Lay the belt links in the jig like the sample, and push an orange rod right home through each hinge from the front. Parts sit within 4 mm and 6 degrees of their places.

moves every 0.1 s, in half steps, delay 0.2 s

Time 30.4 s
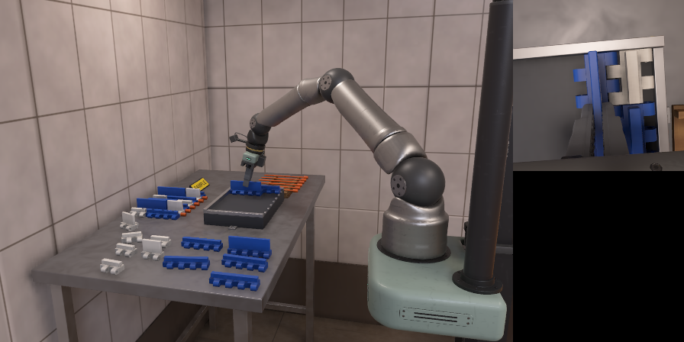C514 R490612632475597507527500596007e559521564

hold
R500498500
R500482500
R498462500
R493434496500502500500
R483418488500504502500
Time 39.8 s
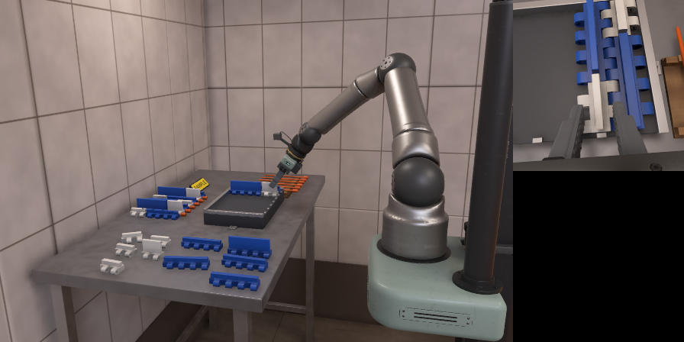C514 R513609626445582516527500596028e600512564

R476420475499500496500
R454440451499500494500
R438472436498500492500e453466466
R432500429496500493500e445478476
R430518428496500493500e435484478
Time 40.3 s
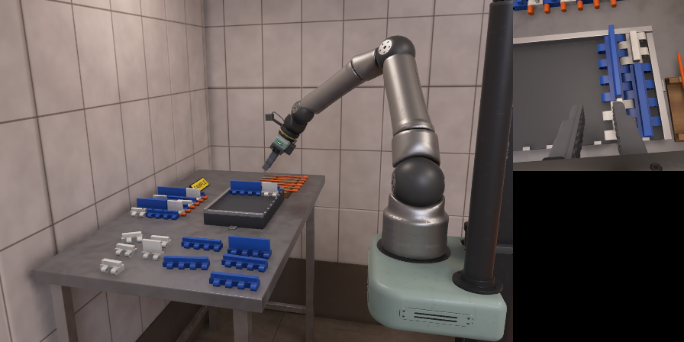C514 R506592618448584516528499596028e596501554

R430524426498500490500e431488477
R430526426498500490500e431492477
R432526427498500492500e431496475
R432526427498500492500
R432524427498500490500
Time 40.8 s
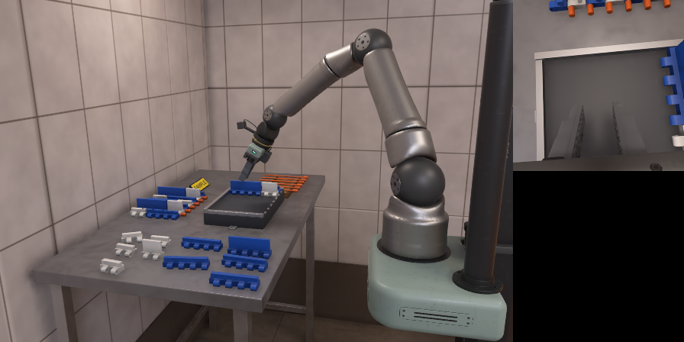C514 R486597597455588513528500596028e578496548

R430524428498500490500
R430524428496500493500
R432526427496500493500
R432526427498500490500
R430524426498500490500
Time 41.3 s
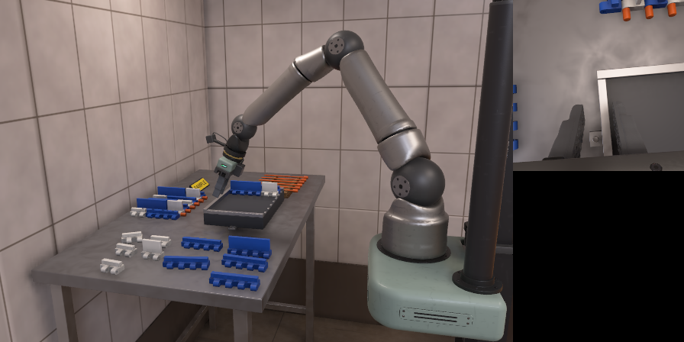C514 R467604577462592511528500596028e558497540

R430524428498500492500
R432524429498500492500
R432526427498500492500
R433526431496500493500
R433526440496500493500
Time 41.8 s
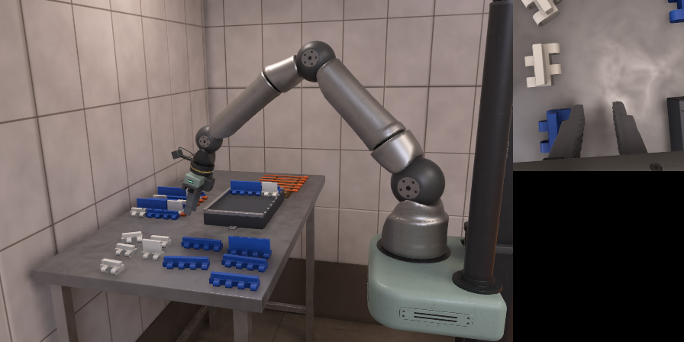C514 R448611556470595509528500596028e539504531

R440524454499500494500
R455520473
R473512488
R489506496
hold
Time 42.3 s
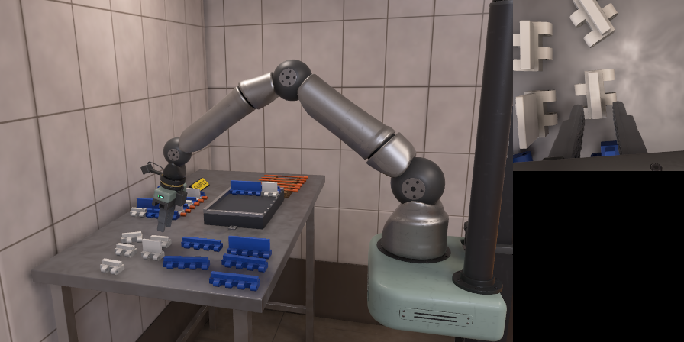C514 R432617544475597507528500596028e524515525

hold
hold
R496514501500498498500
R493528504
R492532502
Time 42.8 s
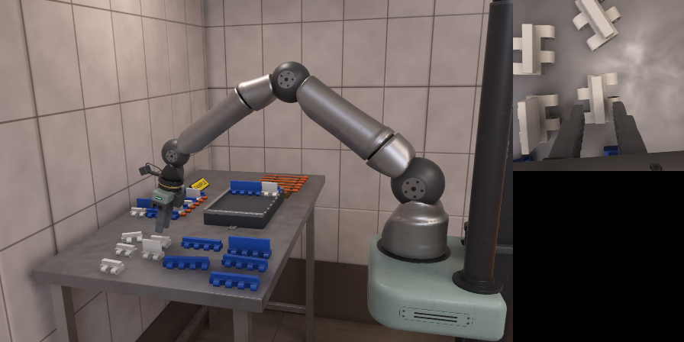C514 R431618544475597507527500596028e523516525

R494526501
R496516501
hold
R500500500
R500500500500500500472
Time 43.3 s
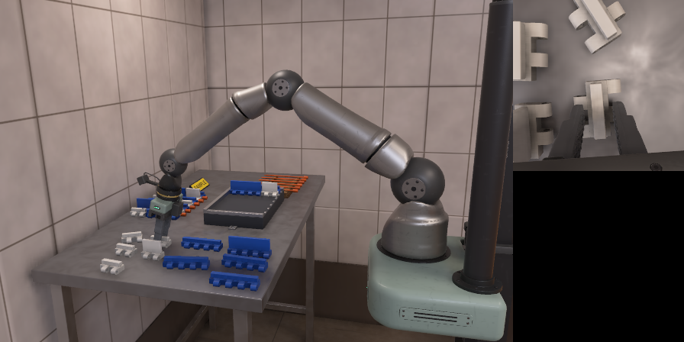C514 R430625544476597507527500596028e520521526

hold
hold
hold
R500496500
R500480502
R504460509
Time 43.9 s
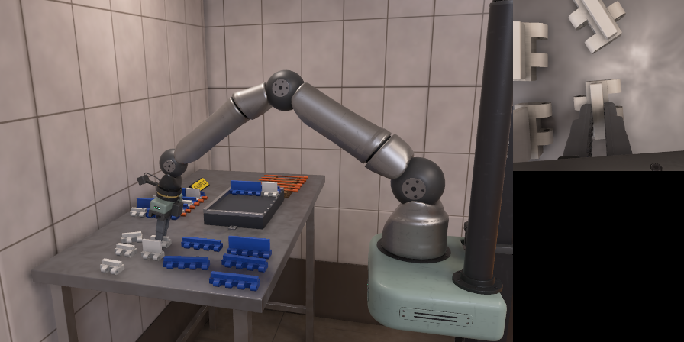C514 R430625544476597507527500596011e520521526

R517440529
R532432550
R545448570e548470540
R552470584e548480548
R556486592e543488545
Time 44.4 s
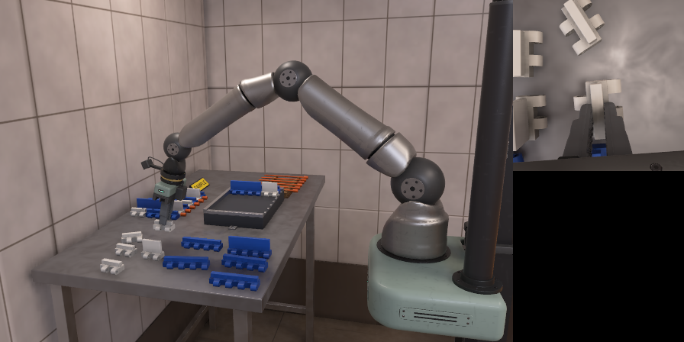C514 R432615549475597507527500596011e526514528

R558494591
R557494594
R556494592
R558494591
R558494591
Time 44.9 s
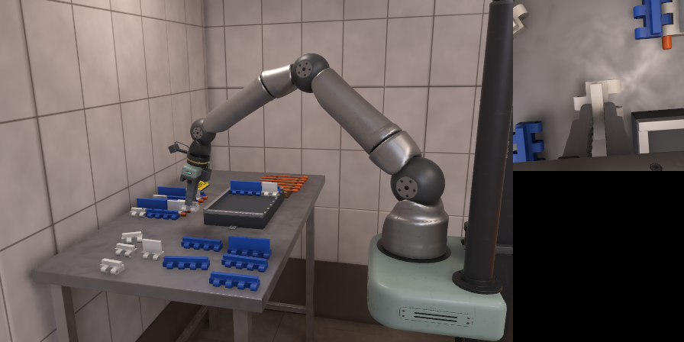C514 R449608575476597507527500596011e538511540

R556494592
R556496592
R556496592
R558496589
R555500586
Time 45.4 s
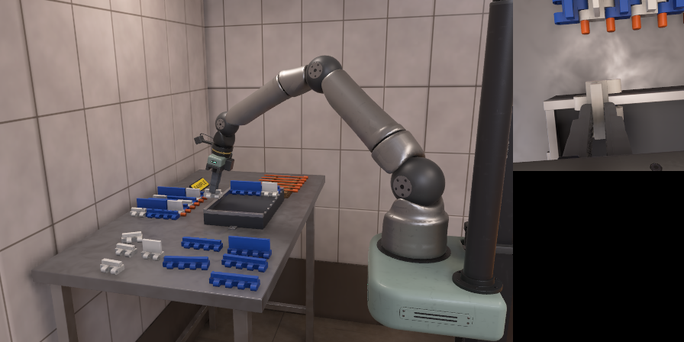C514 R465607601476597507527500596011e548513551

R549508579
R536518559
R522524534
R510516516
hold
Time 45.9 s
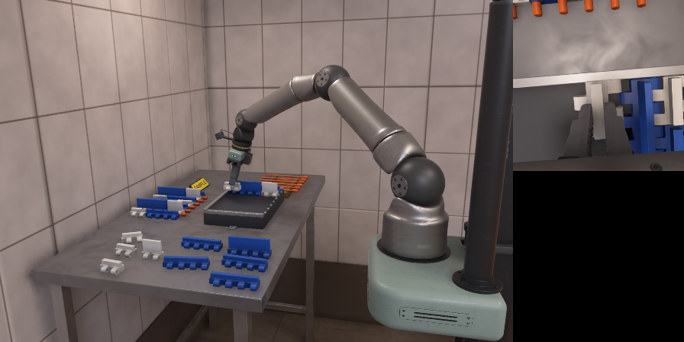C514 R479608623476597506527500596011e555519561

hold
hold
R498504499
R498508499
R500512498
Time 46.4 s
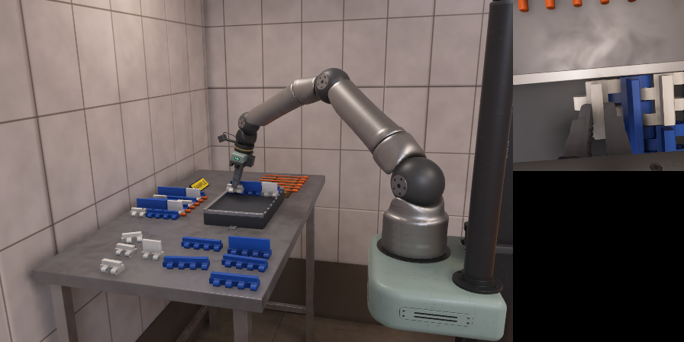C514 R480610625476597507527500596011e555521563

R500516500
R500518500
R498516500
R500508500
R500502500
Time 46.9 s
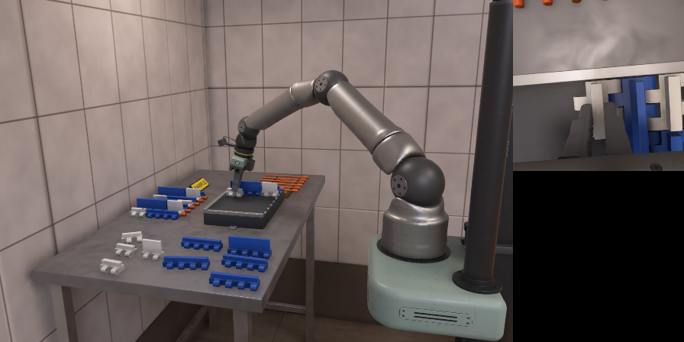C514 R480614625476597507527500596011e555522563

hold
hold
R500500500500500500517
hold
hold
hold
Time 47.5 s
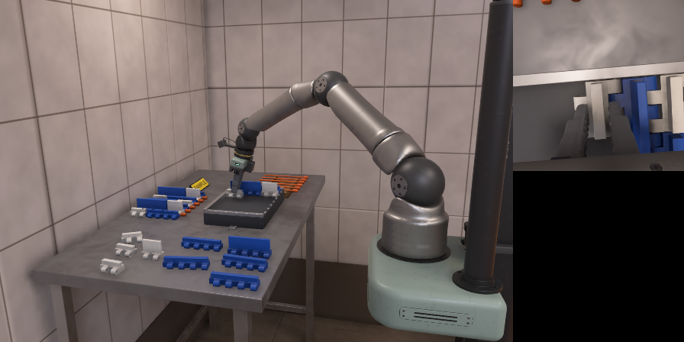C514 R480615625476597507527500596028e554523564

R499490496
R497474488
R492466465
R486472429
R480482406e502448456
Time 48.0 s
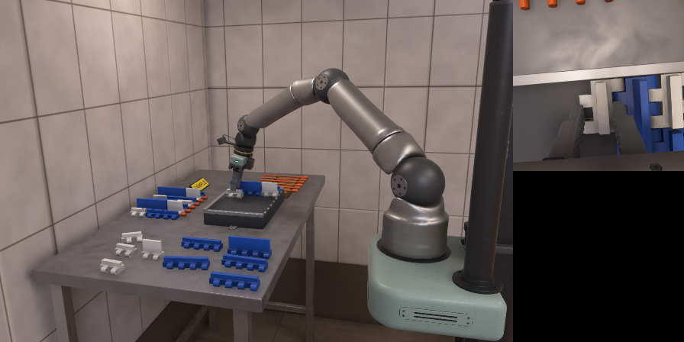C514 R479611623476597507527500596028e555521562

R480496396e498454457
R480508396
R478512394
R480512394
R480512394
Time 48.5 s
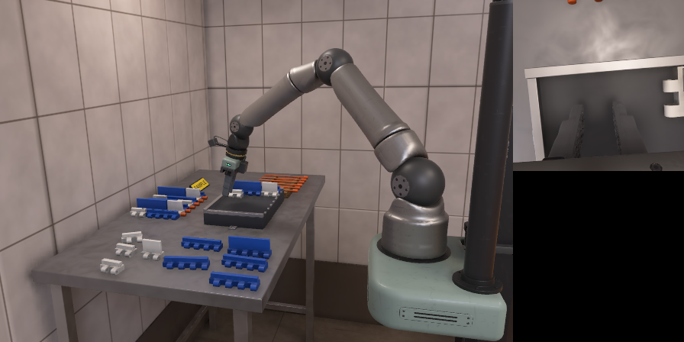C514 R474609596476597507527500596028e554508551

R480510394
R478510396500502500500
R478512396
R480512394
R481512398
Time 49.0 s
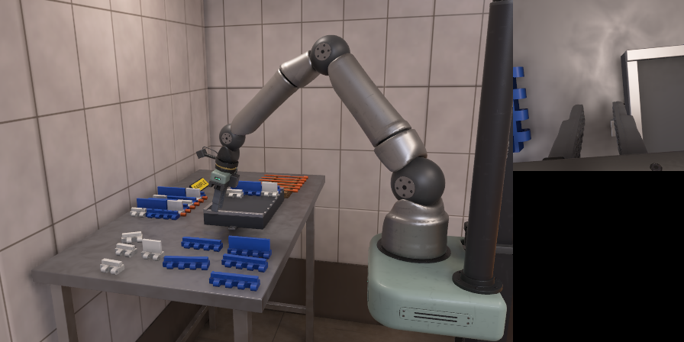C514 R468613566475597508528499596028e549500536

R479512402
R483516418
R488518441
R492514467
R497506486
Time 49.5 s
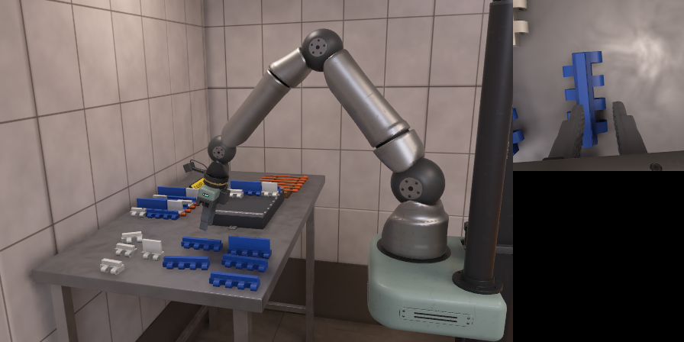C514 R463616541476597508528499596028e542497522

hold
hold
R496516501498500500500
R494530501498502500500
R493532504
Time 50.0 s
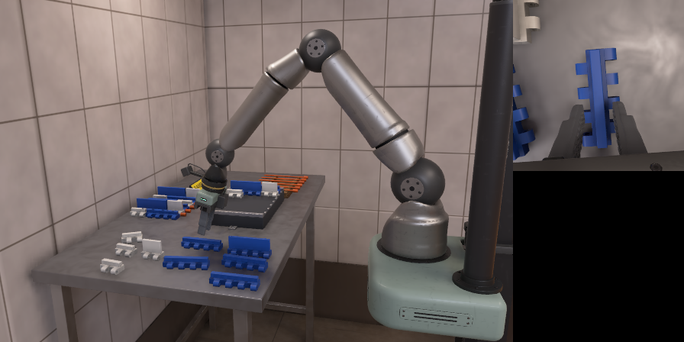C514 R462618538475597507528500596028e540498520

R492526502
R494516501
R498506500
R500502500
R500502500500500500472
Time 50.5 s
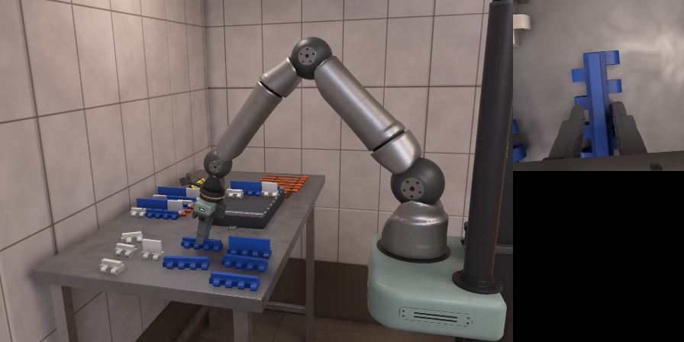C514 R460625538476597507529500596028e535502522

hold
hold
hold
R500496500
R501480504
R507464511
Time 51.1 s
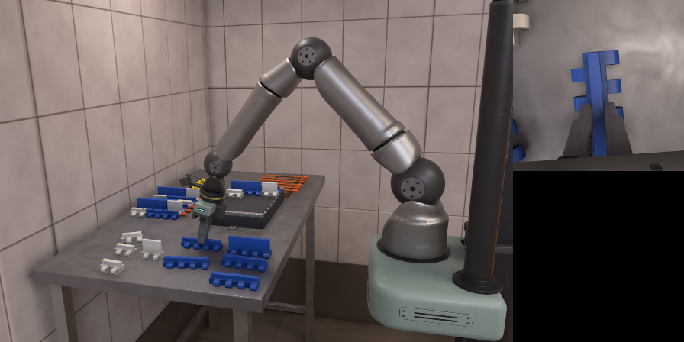C514 R461625538476597507529500596011e535502522

R520452532
R531446556
R542458575
R546474584e550490546
R549484589e546496549
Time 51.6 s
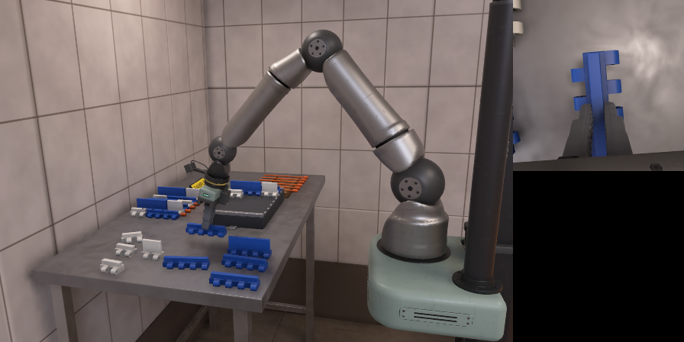C514 R463617543475597507529500596011e543497524

R552490591
R549492587
R549490589500498500500
R549490589
R549490589
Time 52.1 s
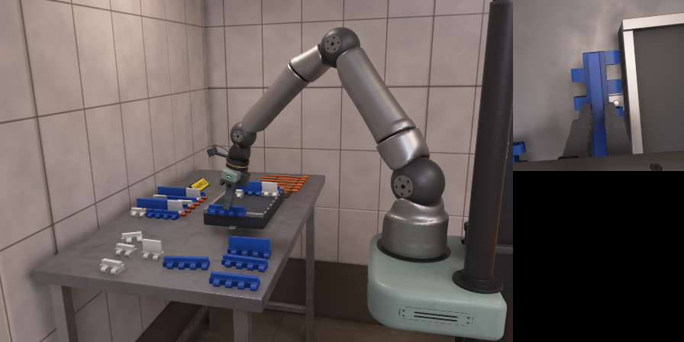C514 R478610570475597507529501596011e556496536

R549490589
R549490589
R549492589
R549494589
R543498587
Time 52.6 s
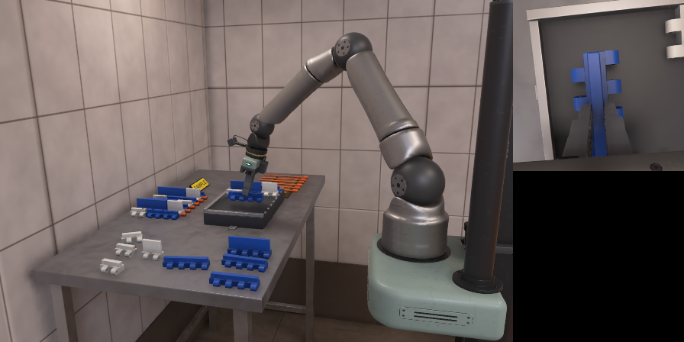C514 R492608595475597506528501596011e566499547

R533504579
R515514558
R502520534
R497514515
R499504504
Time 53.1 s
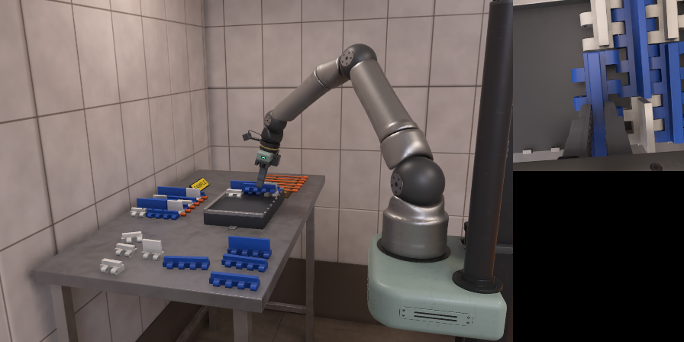C514 R502608617475597506527501596011e571506557

hold
hold
R500504500500498500500
R499508502502498500500
R499512502
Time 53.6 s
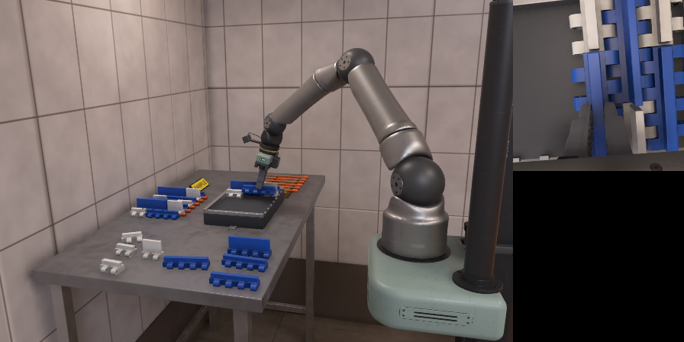C514 R502610619475597506527501596011e570508558

R498516500
R500516500
R500514500
R500510500
hold
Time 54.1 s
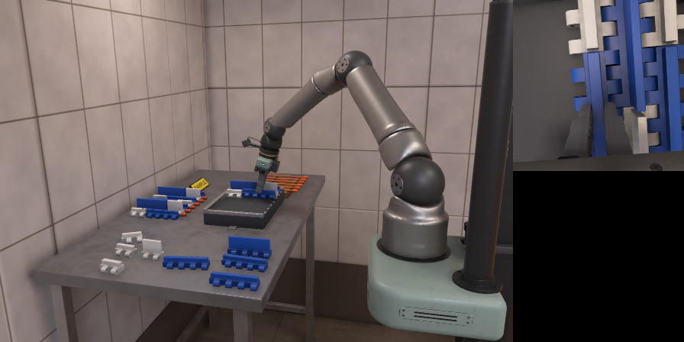C514 R501614619476597507527500596011e569510560

hold
R500500500500500500517
hold
hold
hold
R500496498
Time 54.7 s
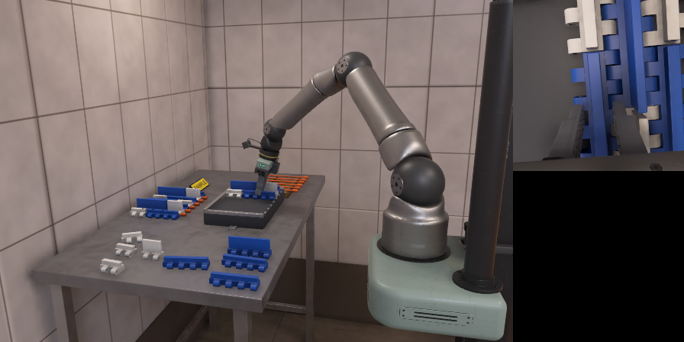C514 R501615619475597507527500596028e569510560

R500482492
R499466480
R496464446
R492472414e511452450
R493486397500502500500
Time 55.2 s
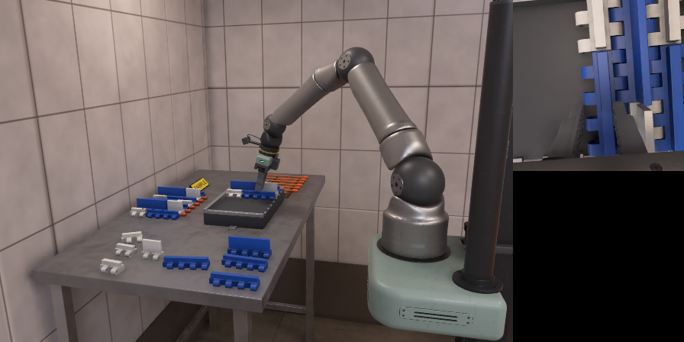C514 R501610616475597507527500596028e570507558

R494500393
R491504391
R493506391498502500500
R494506393
R491506391
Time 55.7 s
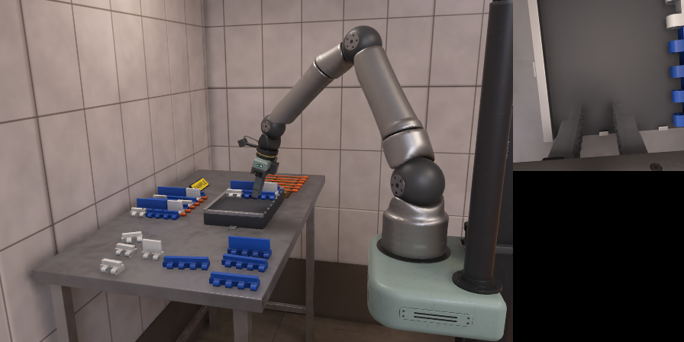C514 R499608586475597508528500596028e570495542

R491506391500502500500
R491506391
R492506393
R494506393
R493506391498502500500
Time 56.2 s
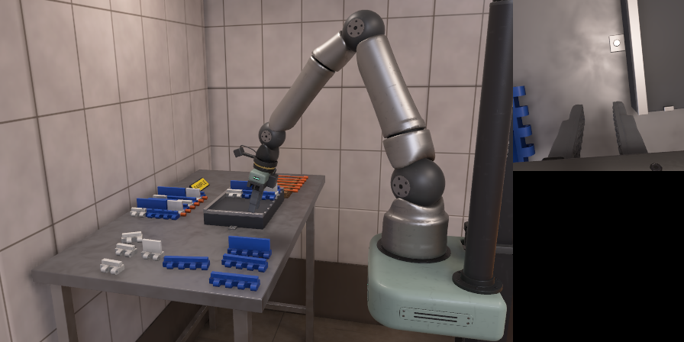C514 R497610556475596508530500595028e567487526

R491506391
R492508393
R492508393500502498500
R493512397
R493518407
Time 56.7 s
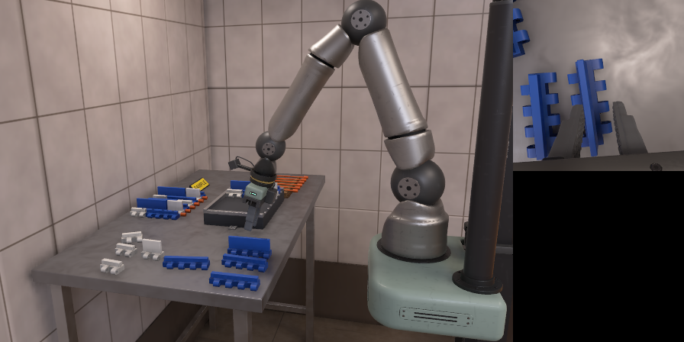C514 R495612526475596508531500595028e563483510

R495526433
R497528460
R498518482
hold
hold
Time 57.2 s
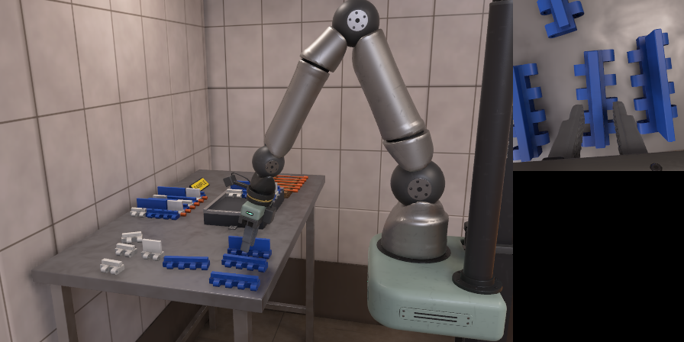C514 R493618507476597508532500595028e556484499

hold
R498514500
R495528503500502502500
R491532504
R494526501
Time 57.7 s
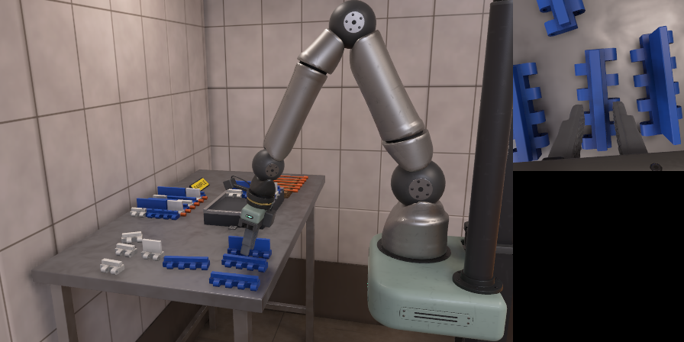C514 R493620507475597508532500595028e554485499

R496516501
R498506500
hold
hold
R500500500500500500472
hold
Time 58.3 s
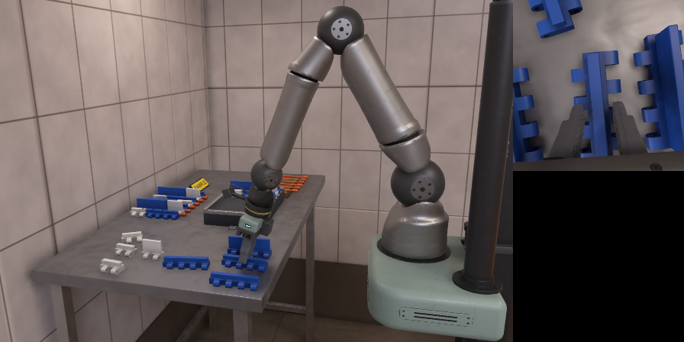C514 R492625507475596508533500595028e548488497

hold
hold
R500498500
R500480502
R499458506
R498434525
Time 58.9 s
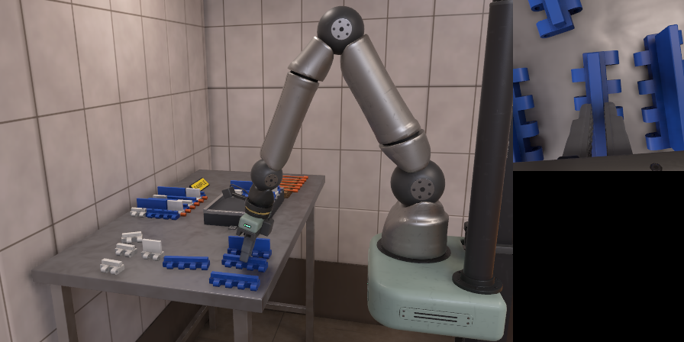C514 R492625507475596508533500595011e548488497

R496422546
R496436573500498498500
R493462594
R490486607500498500500
R492498609
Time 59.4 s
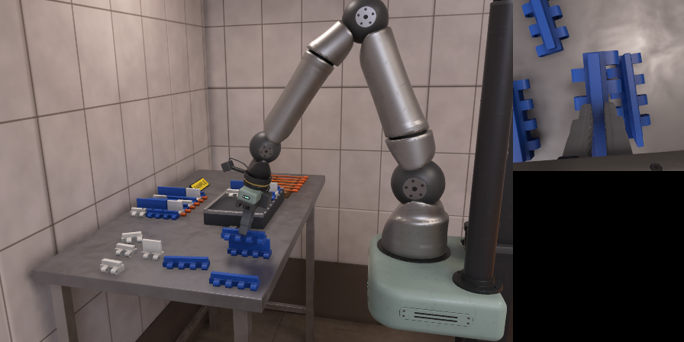C514 R491608517475597508532500595011e563482504

R494502608e496516563
R492502609502498500500
R493502610
R492502609500498502500
R494500608
